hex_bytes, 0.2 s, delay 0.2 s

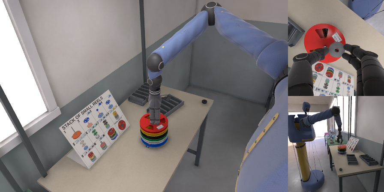R 29 821 922, -1 100 -1, -7 -1 -100, 41, tips 0 -32 176, 15 32 177, -15 30 178. Base. Camera 1040, -3 58 81, 100 4 0

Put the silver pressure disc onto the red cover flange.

7E379B8867F7808813D45800800800800800800800800800800800800
